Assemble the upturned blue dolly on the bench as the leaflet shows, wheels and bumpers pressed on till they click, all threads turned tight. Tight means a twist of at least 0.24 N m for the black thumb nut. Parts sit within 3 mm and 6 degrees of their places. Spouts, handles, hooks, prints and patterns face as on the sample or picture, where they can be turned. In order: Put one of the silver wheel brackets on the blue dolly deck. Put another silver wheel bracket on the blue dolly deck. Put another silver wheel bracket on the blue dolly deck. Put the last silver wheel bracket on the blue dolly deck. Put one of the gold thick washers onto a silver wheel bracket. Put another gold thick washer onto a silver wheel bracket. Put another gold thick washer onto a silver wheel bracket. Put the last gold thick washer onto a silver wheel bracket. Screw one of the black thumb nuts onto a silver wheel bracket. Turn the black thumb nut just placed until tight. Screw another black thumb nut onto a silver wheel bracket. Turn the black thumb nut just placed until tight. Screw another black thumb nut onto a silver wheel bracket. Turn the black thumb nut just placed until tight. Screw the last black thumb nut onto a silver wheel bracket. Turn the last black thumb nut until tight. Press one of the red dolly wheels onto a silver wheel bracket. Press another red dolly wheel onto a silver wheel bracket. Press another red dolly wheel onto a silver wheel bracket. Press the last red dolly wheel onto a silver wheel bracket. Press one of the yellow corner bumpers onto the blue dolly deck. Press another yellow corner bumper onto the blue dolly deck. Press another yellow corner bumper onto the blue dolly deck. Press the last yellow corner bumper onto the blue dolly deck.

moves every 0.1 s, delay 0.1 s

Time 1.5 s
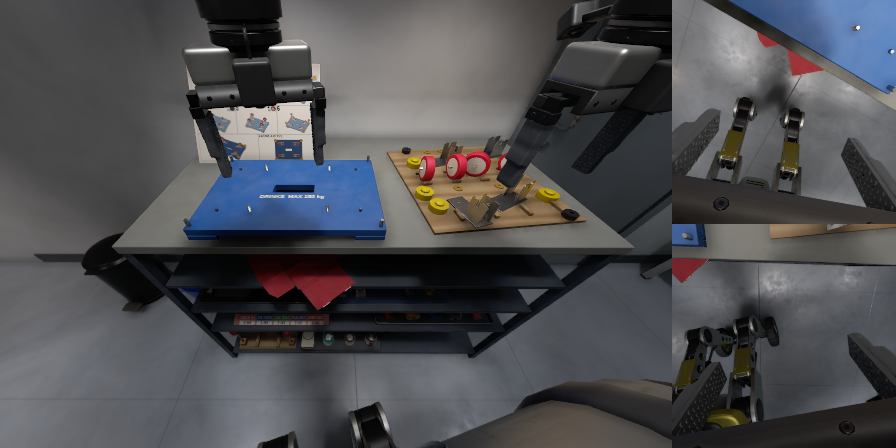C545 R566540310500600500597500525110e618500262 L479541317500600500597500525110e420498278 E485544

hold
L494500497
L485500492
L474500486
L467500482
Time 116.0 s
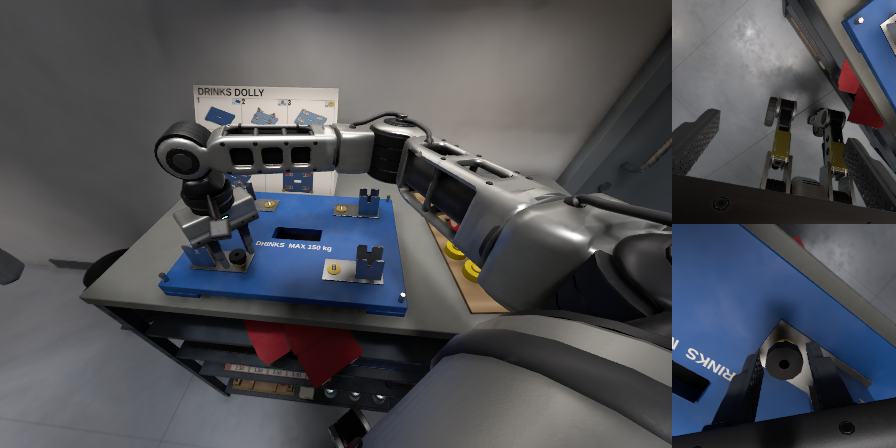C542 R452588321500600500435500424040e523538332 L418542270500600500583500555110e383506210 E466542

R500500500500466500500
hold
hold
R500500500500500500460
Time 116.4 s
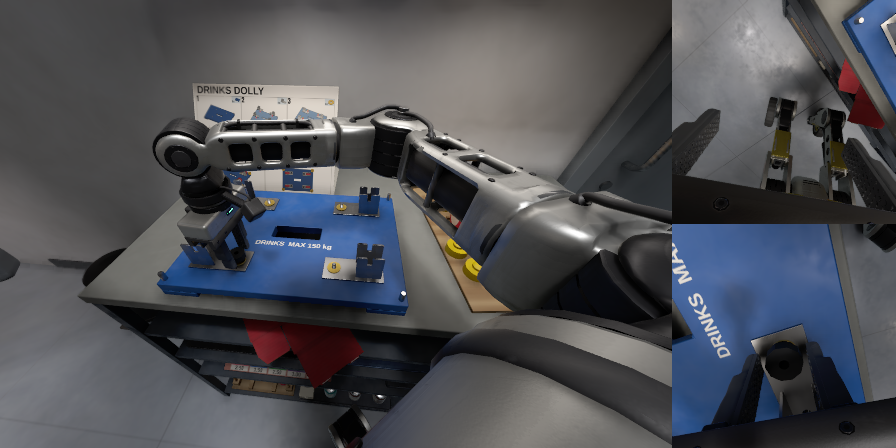C542 R452587321500600500480500402040e523536332 L418541270500600500583500555110e383506210 E466542

hold
hold
hold
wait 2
R500500500500523500500
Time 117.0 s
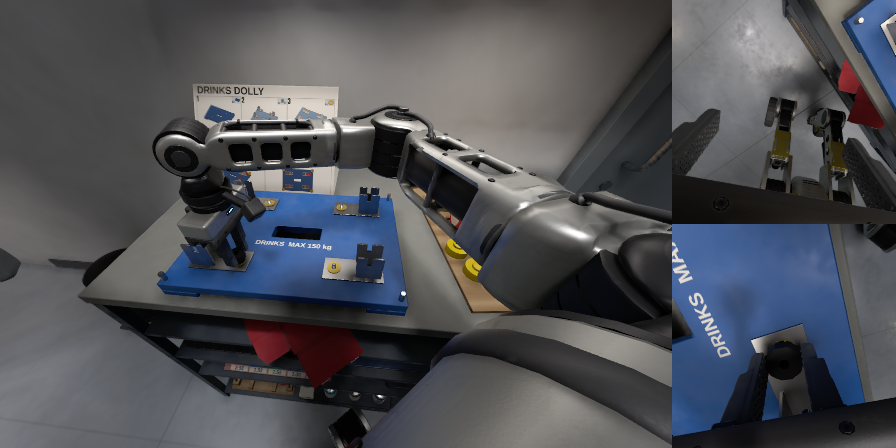C542 R452587321500600500480500402031e523536332 L418541270500600500583500555110e383506210 E466542

R500500500500547500500
R500501500500556500500
R500501500500556500500e500501500
R500501500500557500500
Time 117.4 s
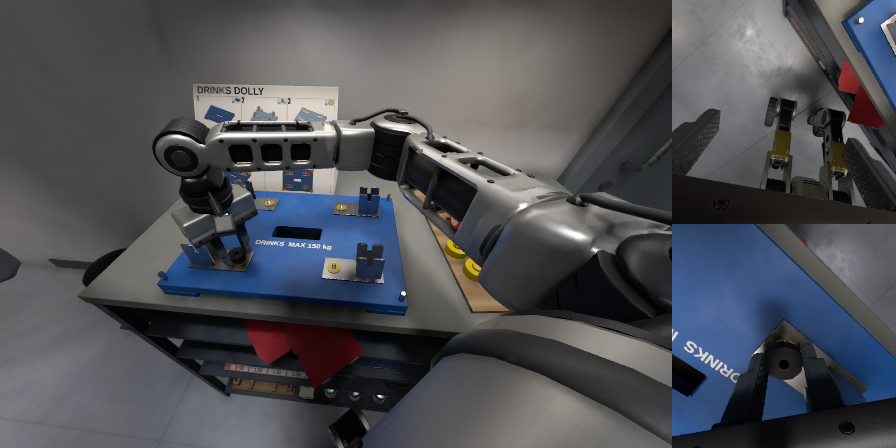C542 R452587321500600500419500441031e523537332 L418541270500600500583500555110e383506210 E466542

R500501500500557500500
R500501500500557500500
R500501500500557500500e500501500
R500501501500557500500
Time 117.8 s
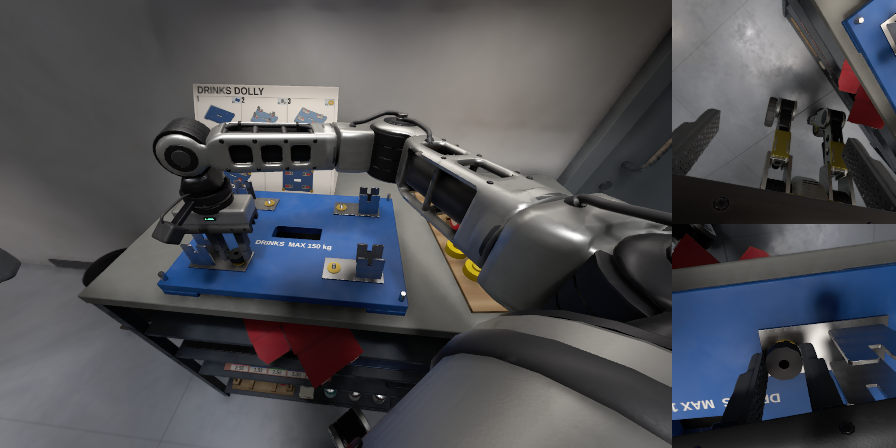C542 R452587321500600500402500520031e523538332 L418541270500600500583500555110e383506210 E466542

R500501501500557500500
R501501501501557500500e500501500
R501501501501557500500
R501501500500557500500
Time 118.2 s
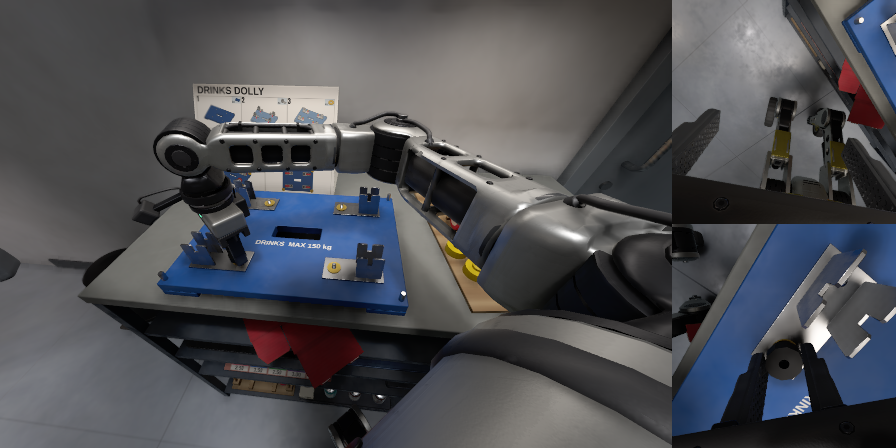C542 R452587321500600500449500586031e523539332 L418541270500600500583500555110e383506210 E466542

R501501500500557500500e500501500
R501501500501556500500
R501501500500556499500
R501501500500557499500
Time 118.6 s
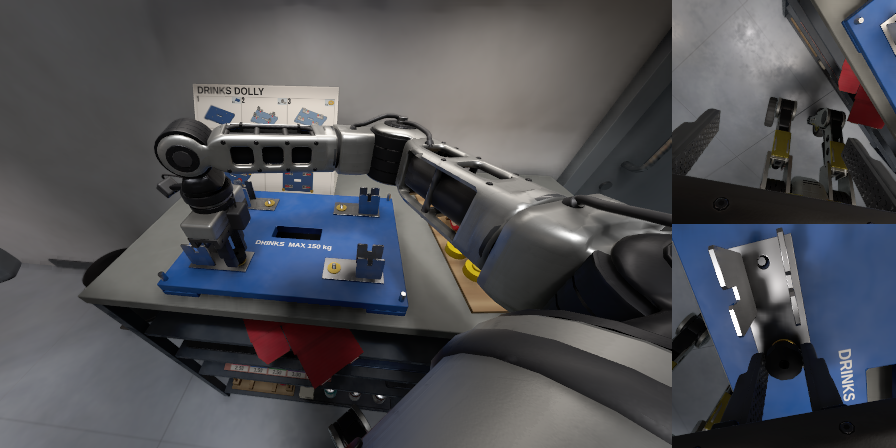C542 R452587321500600500519500598031e523539332 L418541270500600500583500555110e383506210 E466542

R501501500500557500500e500501500
R501501500500557500500
R501501500500557499500
R501501500500557499500
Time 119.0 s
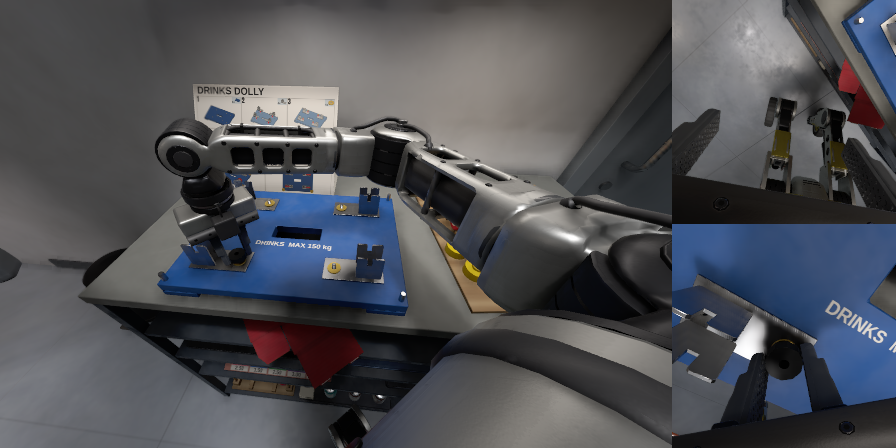C542 R452587321500600500590500543031e523541332 L418541270500600500583500555110e383506210 E466542

R501501500500557499500
R501501499500557499500e500500500
R501501499500557499500
R501501499500556499500
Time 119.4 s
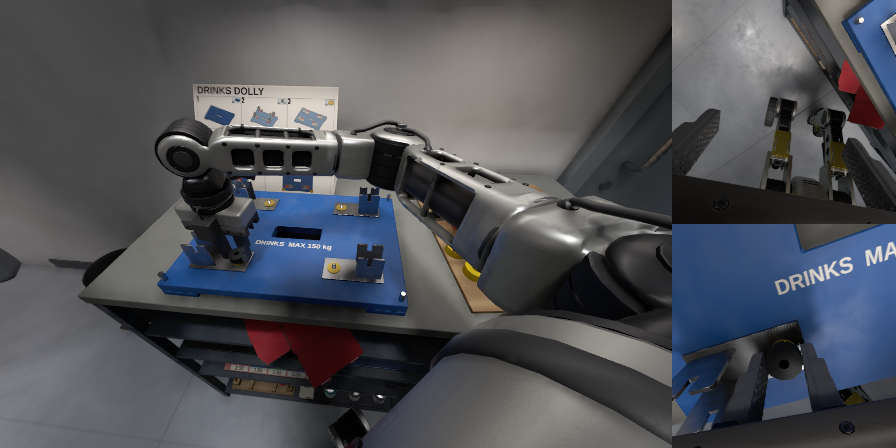C542 R452587321500600500596500471031e523541332 L418541270500600500583500555110e383506210 E466542

R501501499500553500510
R500501499500534500500
R500500500
R500499500500502499500
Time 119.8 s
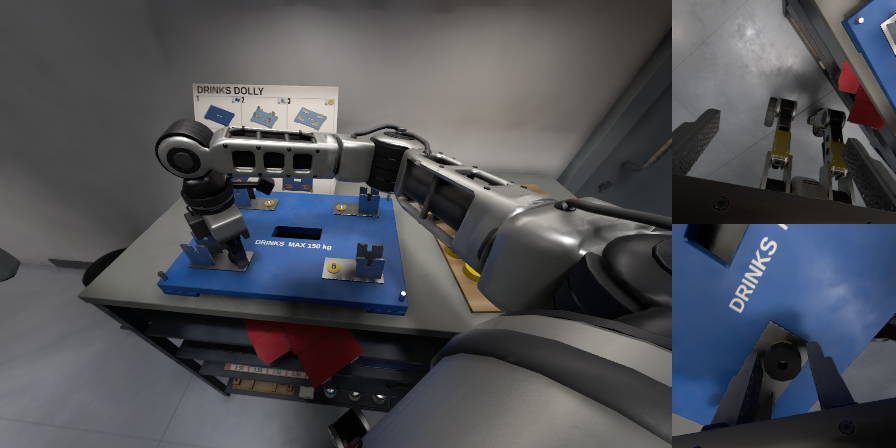C542 R452587321500600500562501422041e523543332 L418541270500600500583500555110e383506210 E466542

R500500500500496499500
R499500500500477500500
R500500500499456500500
R500500500499445500500e501494501
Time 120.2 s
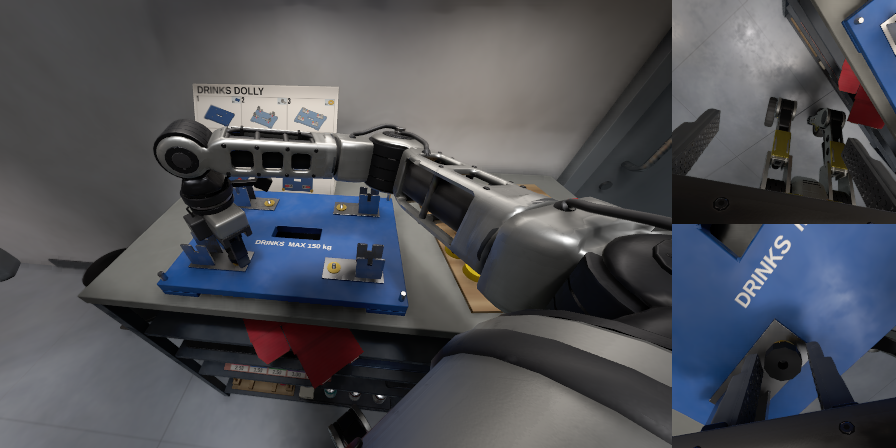C542 R452587321500600500584500445041e522543332 L418541270500600500583500555110e383506210 E466542

R500500501500443500500
R500499500500443500500
R500500500500443500500
R500500500500443500500
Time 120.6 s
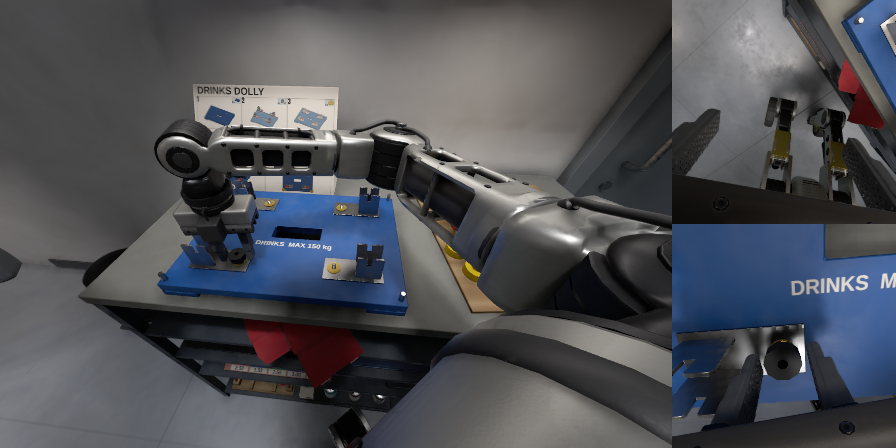C542 R452587321500600500597500526041e522541332 L418541270500600500583500555110e383506210 E466542

R500500500500444500500e501494501
R500500500500444500500
R500500501500443500500
R500500500499443500500
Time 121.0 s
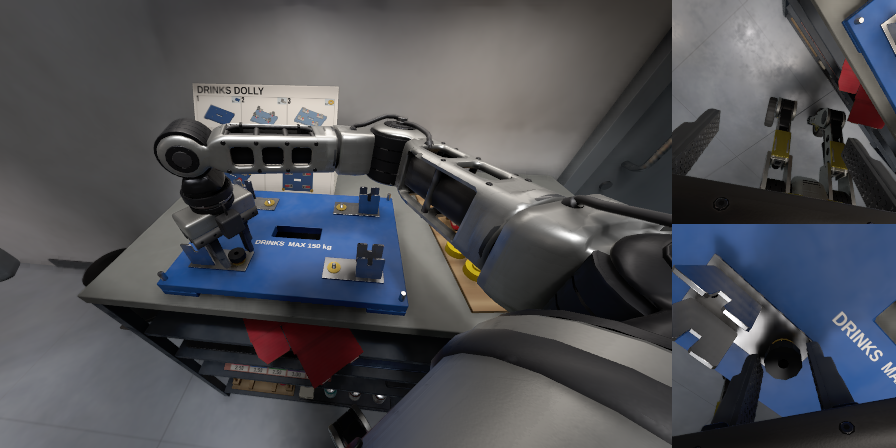C542 R452587321500600500546500589041e523539332 L418541270500600500583500555110e383506210 E466542

R500500500500443500500
R500500500500443500500
R500500500500444500500e499496500
R500500500500444500500
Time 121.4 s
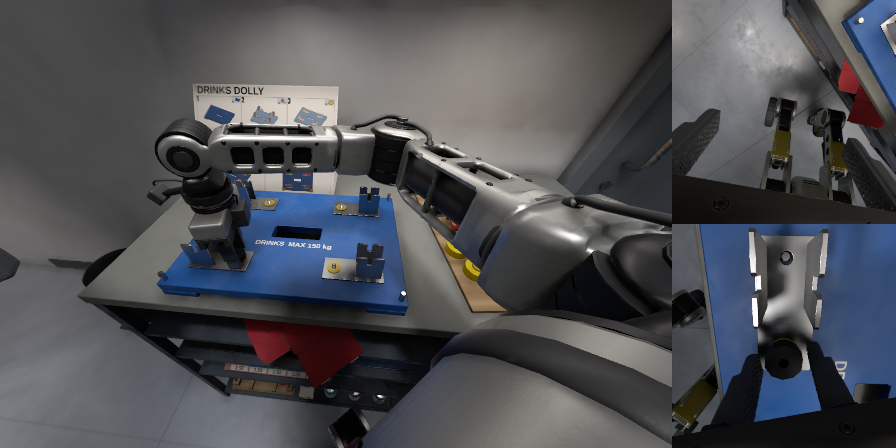C542 R452587321500600500475500597041e523539332 L418541270500600500583500555110e383506210 E466542

R500500500500443500500
R500501500500443500500
R500500500500443500500e499497500
R500500500500443500500
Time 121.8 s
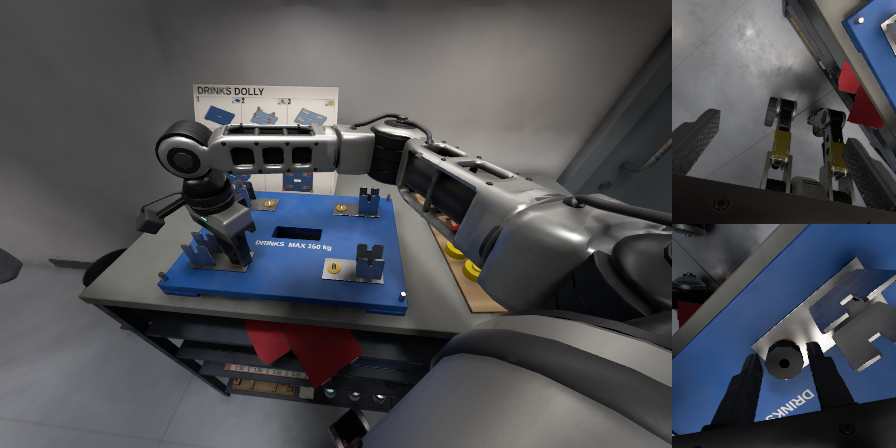C542 R452588321500600500412500547041e523539332 L418541270500600500583500555110e383506210 E466542

R500500500500443500500
R500500500500444500500
R500500500500444500500e499497500
R500500500500443500500
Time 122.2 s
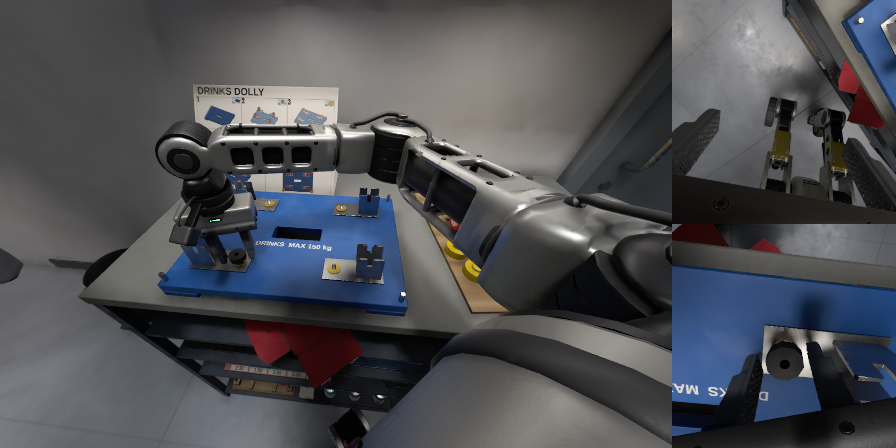C542 R452588321500600500410500457041e523538332 L418541270500600500583500555110e383506210 E466542

R500499500500443500500
R500499500500443500500
R500500500500447500500e500498500
R500500500500466500500
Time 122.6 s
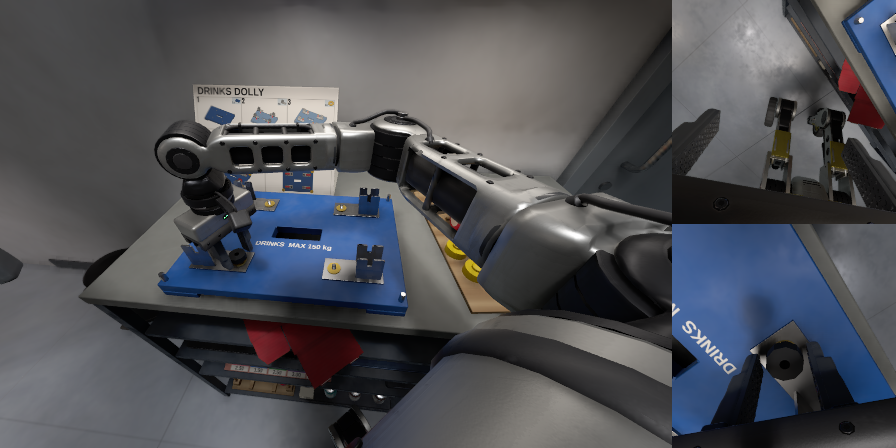C542 R452588321500600500469500405041e523538332 L418542270500600500583500555110e383506210 E466542

hold
hold
R500500500500500500460
hold
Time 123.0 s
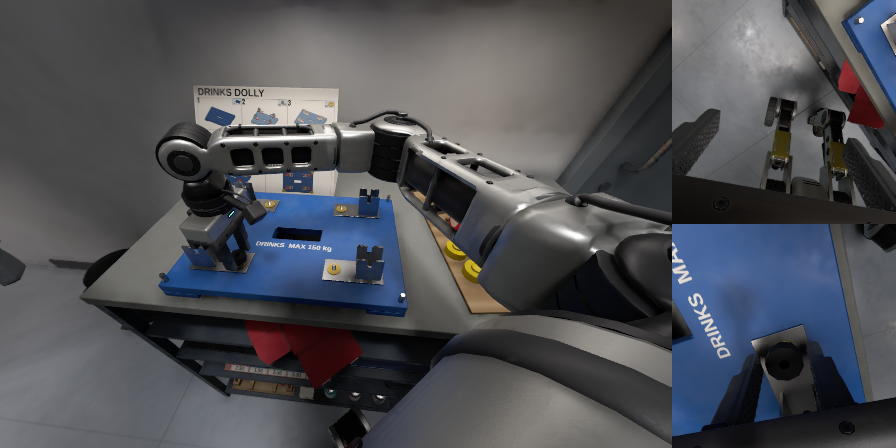C542 R452588321500600500480500402038e523538332 L418542270500600500583500555110e383506210 E466542

R500500500
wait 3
R500500500500524500500
R500500500500547500500
R500500500500556500500
